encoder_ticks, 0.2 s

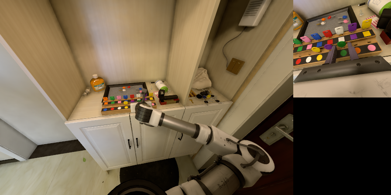R joints 84 86 -83 143 -142 69 69, 721 -72 49, 87 -2 -49, -4 -100 -2, 34. Torso joints 687. Base. Head -12 38. Camera 254 -18 457, 77 -17 -61, -21 -98 0
3005,3027,1100,3674,438,2828,2834,34,687,0,0,2048,1910,2480

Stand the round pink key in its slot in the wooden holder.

2997,3046,1121,3664,487,2836,2825,40,687,0,0,2048,1909,2479
